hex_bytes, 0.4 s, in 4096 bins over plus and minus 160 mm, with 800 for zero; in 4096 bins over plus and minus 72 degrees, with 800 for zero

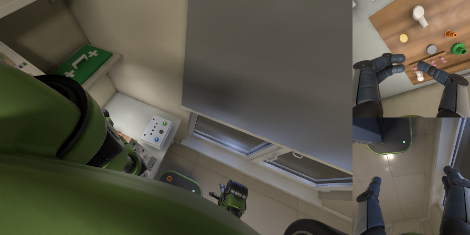R 250 922 -47, 5 99 10, 42 -11 90, 126, tips 0 -75 146, 12 74 147, -12 74 147. L -473 867 310, 0 100 0, -83 0 -56, 22, tips 0 20 130, 12 -19 130, -12 -19 130. Base. Head 25 62. Camera 1018, 0 88 47, 100 0 0

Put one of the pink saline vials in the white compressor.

8048027FF8008008000008008008008008008008008008004A49049938057FF801D26800800800800800800800800800800800800800800
